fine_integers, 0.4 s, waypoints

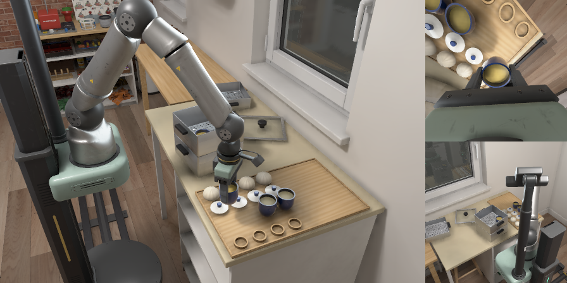R 391 -323 120, 0 0 -100, -70 -72 0, 58. Base. Camera 52 -1066 837, 30 78 -55, 93 -37 -1
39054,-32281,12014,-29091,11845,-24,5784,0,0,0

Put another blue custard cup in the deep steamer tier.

43561,-21035,19822,-29329,11125,8,5178,-4,-2,-1
